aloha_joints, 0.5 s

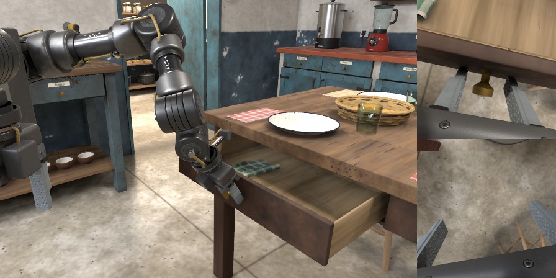R joints 139 29 -124 139 -54 22 -166, 367 -212 842, 0 0 -100, 0 100 0, 110. L joints 104 1 -133 89 -70 -10 41, 619 191 676, 39 39 -83, 71 -71 0, 49. Torso joints 503. Camera 656 -509 1084, -12 93 -35, 99 13 0
[1.822, 0.026, -2.327, 1.549, -1.214, -0.172, 0.724, 0.45, 2.430, 0.505, -2.171, 2.432, -0.939, 0.391, -2.889, 1.00, 0.503]

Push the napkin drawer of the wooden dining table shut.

[1.694, 0.114, -2.334, 1.242, -1.203, -0.405, 0.431, 0.45, 2.429, 0.503, -2.171, 2.428, -0.939, 0.393, -2.889, 1.00, 0.503]
